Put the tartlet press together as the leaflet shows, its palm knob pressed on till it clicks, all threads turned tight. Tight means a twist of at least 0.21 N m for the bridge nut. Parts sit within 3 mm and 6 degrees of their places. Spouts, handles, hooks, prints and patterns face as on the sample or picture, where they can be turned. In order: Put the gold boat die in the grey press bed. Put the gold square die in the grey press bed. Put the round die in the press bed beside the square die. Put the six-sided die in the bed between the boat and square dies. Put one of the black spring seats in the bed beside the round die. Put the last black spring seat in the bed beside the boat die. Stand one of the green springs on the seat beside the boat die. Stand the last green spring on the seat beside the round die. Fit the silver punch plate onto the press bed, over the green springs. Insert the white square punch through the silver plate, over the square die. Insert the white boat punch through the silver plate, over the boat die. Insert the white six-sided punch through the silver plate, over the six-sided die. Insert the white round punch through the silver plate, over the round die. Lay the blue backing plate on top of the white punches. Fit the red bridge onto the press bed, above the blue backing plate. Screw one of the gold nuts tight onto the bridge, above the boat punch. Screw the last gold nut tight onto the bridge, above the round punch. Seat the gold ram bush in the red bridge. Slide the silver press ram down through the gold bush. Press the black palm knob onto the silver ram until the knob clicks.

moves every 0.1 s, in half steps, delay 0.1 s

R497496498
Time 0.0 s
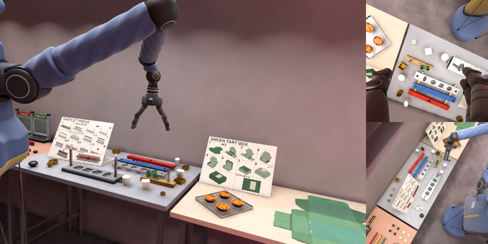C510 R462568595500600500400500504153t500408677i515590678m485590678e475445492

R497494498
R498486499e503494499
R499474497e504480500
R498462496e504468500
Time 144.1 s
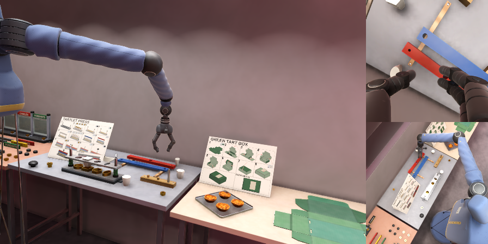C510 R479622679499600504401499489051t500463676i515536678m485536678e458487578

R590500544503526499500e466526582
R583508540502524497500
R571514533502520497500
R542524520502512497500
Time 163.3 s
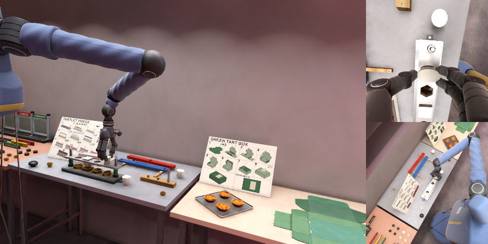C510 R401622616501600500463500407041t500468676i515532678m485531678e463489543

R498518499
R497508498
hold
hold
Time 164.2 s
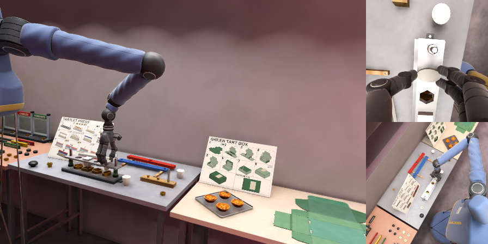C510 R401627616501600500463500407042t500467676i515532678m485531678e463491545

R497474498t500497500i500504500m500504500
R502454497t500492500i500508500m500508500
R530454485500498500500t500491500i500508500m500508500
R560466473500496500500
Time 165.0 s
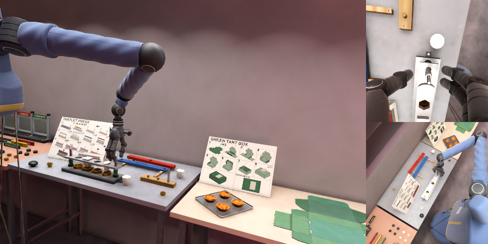C510 R419618609500600500467500406063t500457676i515542678m485542678e464482525

R601502497501494498500
R602502509500494500500
R601502517500492500500
R599502525501492498500
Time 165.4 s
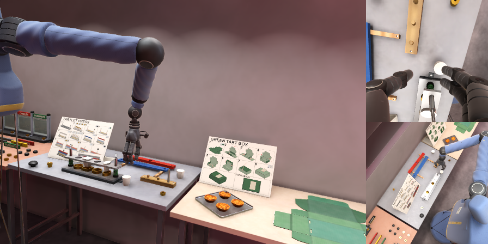C510 R442620608500600500472500404063t500457676i515542678m485542678e463479517

R597502532501494498500
R597500536501494498500
R595500539501494498500
R594502541501494498500e506506550
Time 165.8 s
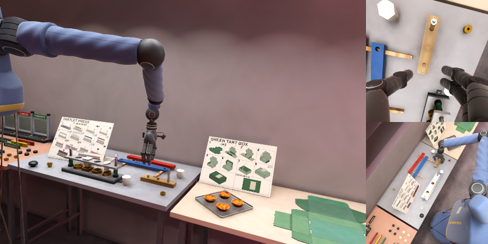C510 R464621615499600500477500403063t500457676i515542678m485542678e464480521

R593502543502494497500e504508556
R606498548502492497500e502514564
R599500544501492498500
R592506540499494497500
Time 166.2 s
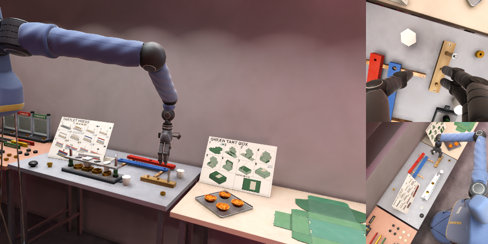C510 R486621625499600501482500402063t500457676i515542678m485542678e464482531

R585510541499494497500
R572514535501494498500
R542524520
R513530505
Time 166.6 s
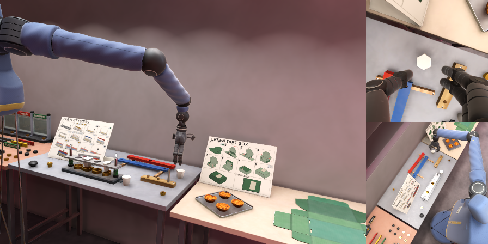C510 R506624633499600500487500401063t500457676i515542678m485542678e463487546

R498518499
hold
R495496497
hold
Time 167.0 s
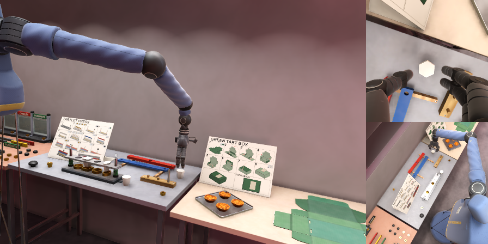C510 R508629634499600500487500401063t500457676i515542678m485542678e463489549

hold
hold
R497512501t500501500i500499500
R496528502t500505500i500496500m500497500
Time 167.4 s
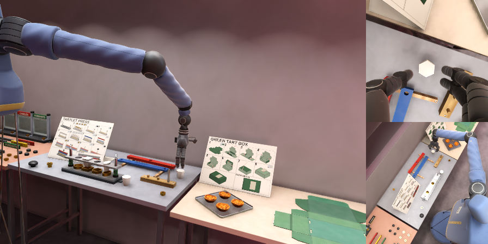C510 R508629634500600501487500401063t500457676i515542678m485542678e463489549

R496538502501502498500t500503500i500497500e495520532
R497538501t500504500i500497500m500497500
R497528501t500509498i500493499m500492499
R497516498t500502500i500498500m500499500
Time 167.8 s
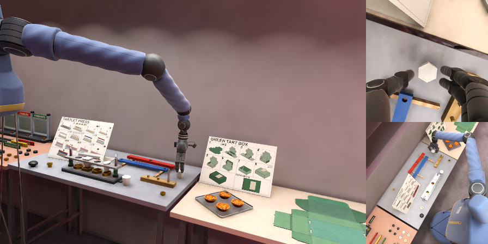C510 R508637635500600501486501401057t500460676i515539678m485539678e462492553

R497506498t500498500m500500501
Rm500502501
hold
Ri500501500
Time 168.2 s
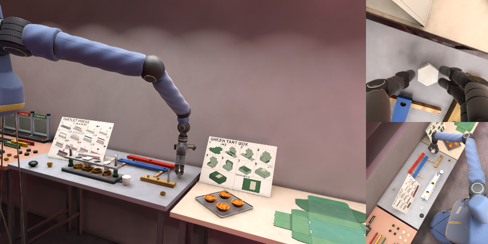C510 R508640635500600501486501401054t500461676i515537678m485538678e462493553

Rt500503501i500496500m500495500
Rt500504501i500495500
Rt500504500m500494500
Rt500505500i500495500m500494500
Rt500506500i500495500m500495500
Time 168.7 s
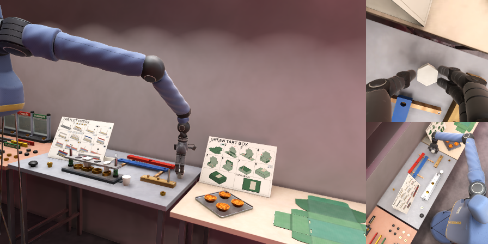C510 R508640635500600501486501401047t500464677i515533678m485533678e462494553

Ri500495500m500494500
Rt500503499i500498499m500497499
Rt500508497i500494498m500493498
Rt500514495i500490497m500489496
Rt500515495i500489497m500488496
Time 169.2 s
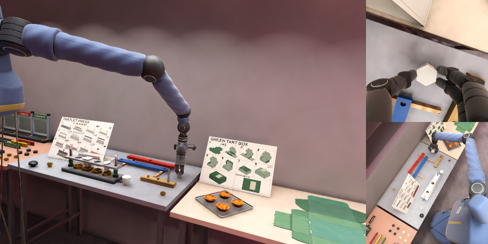C510 R508640635500600501486501401041t500467677i515530678m485530678e462494553

Rt500515496m500488497
Ri500489497
hold
Rm500487497
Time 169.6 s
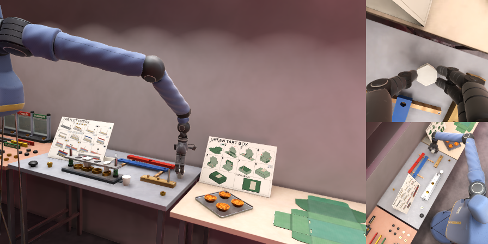C510 R508640635500600501486501401040t500468676i515530678m485530678e462494553

hold
hold
hold
R497494498
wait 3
R497472498
R495446497
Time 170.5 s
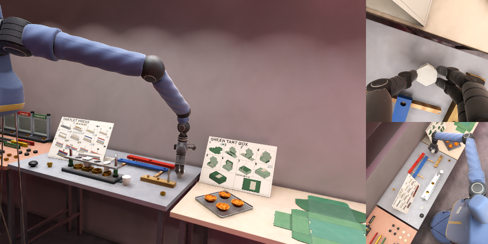C510 R507640635500600501486501401040t500468676i515530678m485530678e462493553

R483424497
R465414496500502500500
R436428490499504502500
R408450490499506502500
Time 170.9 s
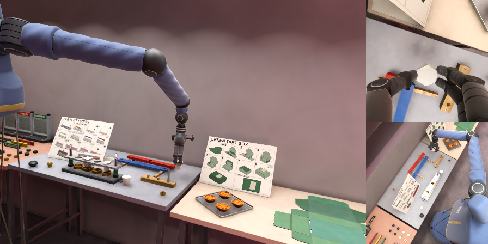C510 R504626635501600501486501401040t500468676i515530678m485530678e464487545

R395466489499506502500
R393472488499506502500
R393476488499506502500
R391478487499506502500
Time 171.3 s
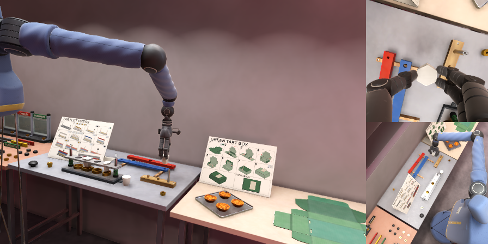C510 R480617632501600501481501402040t500468676i515530678m485530678e464483535

R390476486499506502500
R391476485499506502500e501492491
R392476486499506502500e501490498
R392476490499506502500
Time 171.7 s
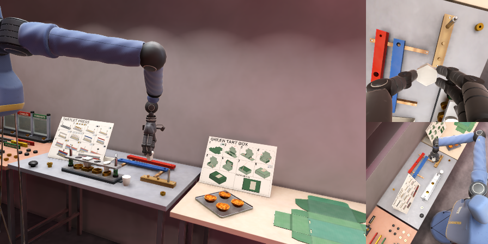C510 R460613629501600501477501403040t500468676i515530678m485530678e464481531

R390476489499506502500
R391476487499506502500
R392476486499506502500
R391476487499506502500
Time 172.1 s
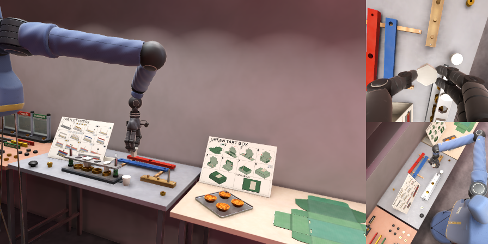C510 R433607627501600501471501404040t500468676i515530678m485530678e464481531

R391476487499506502500
R393476488499506502500
R393474488499506502500
R393476488499506502500e498506547
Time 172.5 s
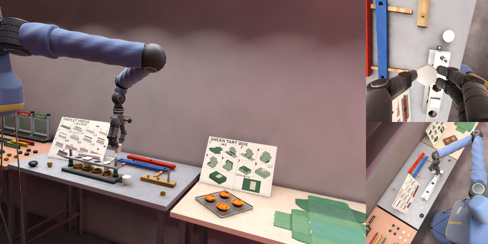C510 R410603624501600501467501406040t500468676i515530678m485530678e464483538

R391484487499506502500e496506558
R398496489499506502500
R424530491
R456560493
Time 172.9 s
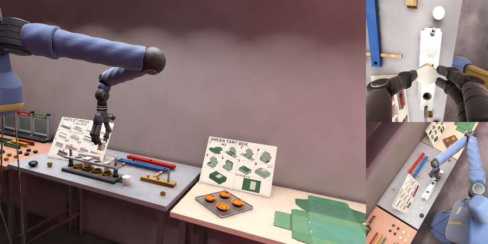C510 R390600622501600501463501407040t500468676i515530678m485530678e463485551

R481560493499502502500
R495544497500502500500
R499520497
hold
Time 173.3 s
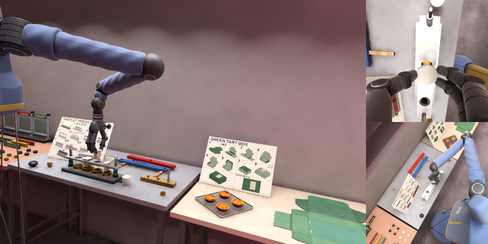C510 R385614621501600500462500408040t500468676i515530678m485530678e462492558

hold
hold
R496508500
R496520500
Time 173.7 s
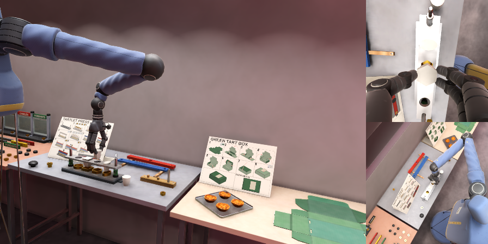C510 R384614621501600500462500408040t500468676i515530678m485530678e462492557

R498520499
R497514498
R497508498
R497506498
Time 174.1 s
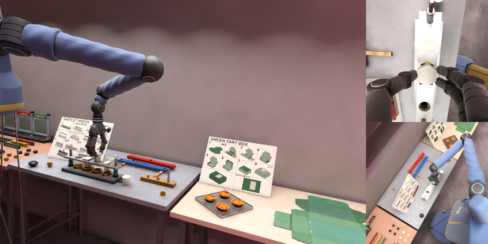C510 R384618621501600500462500408040t500468676i515530678m485530678e461494558

R497506498
R497506498
hold
hold
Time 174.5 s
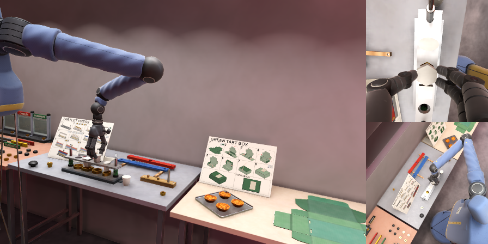C510 R384620621501600500462500407040t500468676i515530678m485530678e461495559

hold
R498514499
R498530499
R497530498e500506500
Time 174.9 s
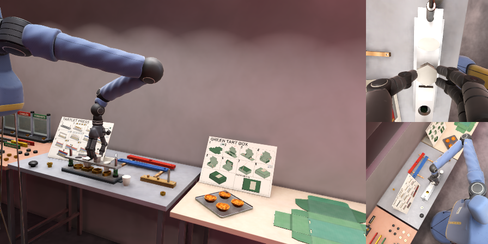C510 R384623621501600500462500408040t500468676i515530678m485530678e461496559

R497518498
R498506499
hold
hold
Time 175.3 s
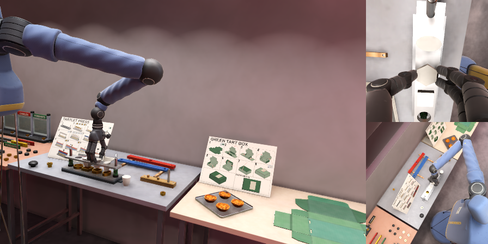C510 R384627621501600500462500407040t500468676i515530678m485530678e460497560

hold
hold
R498498499
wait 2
R496498500
hold
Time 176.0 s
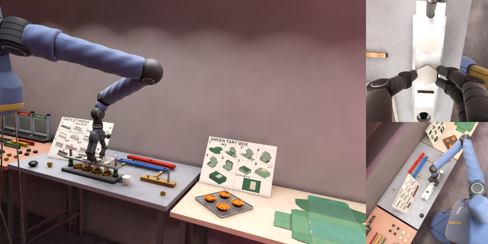C510 R384627621501600500462500408040t500468676i515530678m485530678e460497560

hold
R498498499t500511497i500491498m500490497
Rt500504499i500497499m500497499
Rt500499500i500501500m500501500
R497492498t500498500i500502500m500502500
R497474498t500497500i500503500m500503500
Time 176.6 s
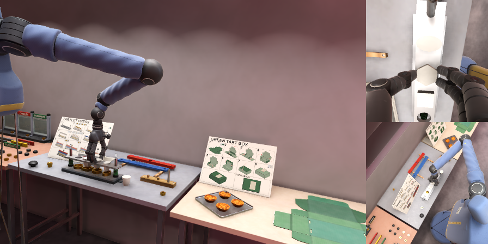C510 R384627622501600500462500408043t500466676i515531678m485531678e460497560

R499454497t500496500i500504500m500504500
R505432496t500494500i500506500m500507500
R511418490i500505500
R535428479
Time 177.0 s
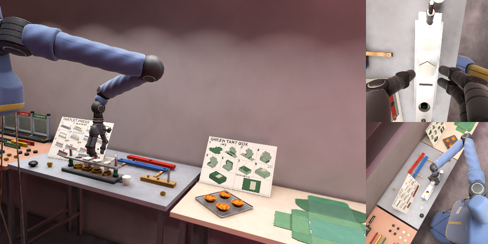C510 R385616621501600501462501408053t500461676i515536678m485536678e461494557

R562446465t500499500i500502500
R579462456499500502500
R583474454
R584486452
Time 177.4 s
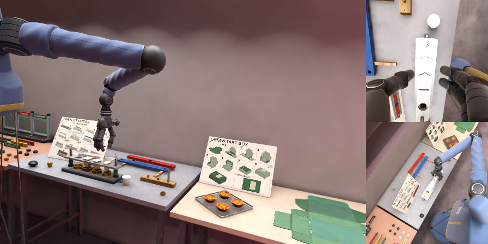C510 R400605613500600500462500408057t500460676i515538678m485539678e464485539

R585496455
R583514458
R576532457
R567552461
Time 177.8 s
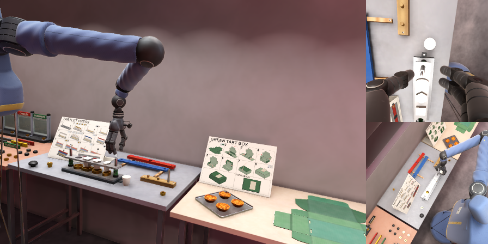C510 R419607604500600500462500407057t500460676i515539678m485539678e463478518

R559566467
R545570475
R533568480
R517554487
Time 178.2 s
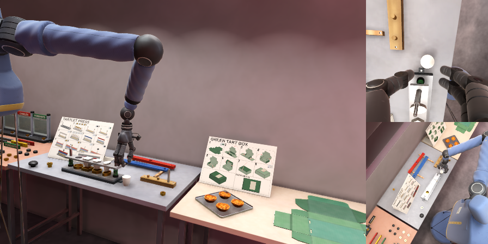C510 R431622597500600500462500407057t500460676i515539678m485539678e462477512

R504536493
R497516498
hold
hold
